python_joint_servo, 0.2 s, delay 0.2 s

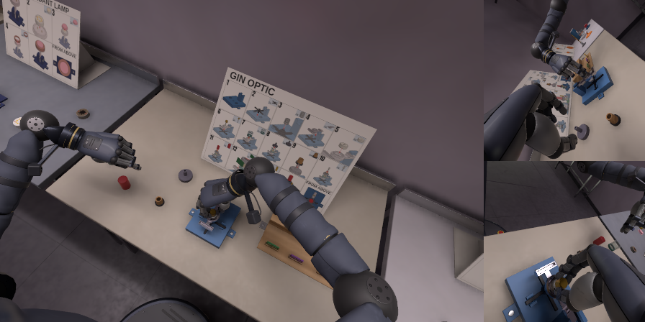R joints 74 13 -92 78 110 -66 -70, 454 65 972, 1 -1 -100, -59 81 -1, 10, tips 14 35 124, 24 59 125, 6 59 125, -10 41 58, -21 40 53. L joints -8 35 29 112 97 -87 -76, 409 325 1032, 38 -31 -87, -21 89 -41, 22, tips 15 -21 124, 15 -73 125, 7 -43 74, -10 -40 66, -22 -39 59. Torso joints 804. Camera 216 -89 1647, 53 22 -82, 53 -84 12
right.servo_j([1.299, 0.229, -1.598, 1.359, 1.926, -1.157, -1.223])
right.gripper.move(0.010)
right.move_thumb(0.014, 0.035, 0.124)
right.move_index(0.024, 0.059, 0.125)
right.move_middle(0.006, 0.059, 0.125)
right.move_ring(-0.010, 0.041, 0.058)
right.move_little(-0.021, 0.040, 0.053)
left.servo_j([-0.142, 0.607, 0.511, 1.959, 1.690, -1.523, -1.323])
left.gripper.move(0.022)
left.move_thumb(0.015, -0.021, 0.124)
left.move_index(0.015, -0.073, 0.125)
left.move_middle(0.007, -0.043, 0.074)
left.move_ring(-0.010, -0.040, 0.066)
left.move_little(-0.022, -0.039, 0.059)
torso.move(0.804)

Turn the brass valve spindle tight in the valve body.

right.servo_j([1.336, 0.388, -1.702, 1.698, 1.457, -0.756, -0.222])
right.gripper.move(0.000)
right.move_thumb(0.016, 0.046, 0.121)
right.move_index(0.023, 0.053, 0.123)
right.move_middle(0.006, 0.054, 0.122)
right.move_ring(-0.010, 0.042, 0.056)
right.move_little(-0.021, 0.040, 0.052)
left.servo_j([-0.143, 0.606, 0.511, 1.958, 1.689, -1.522, -1.324])
left.move_thumb(0.015, -0.022, 0.124)
left.move_middle(0.006, -0.043, 0.073)
left.move_ring(-0.010, -0.041, 0.066)
left.move_little(-0.022, -0.039, 0.060)
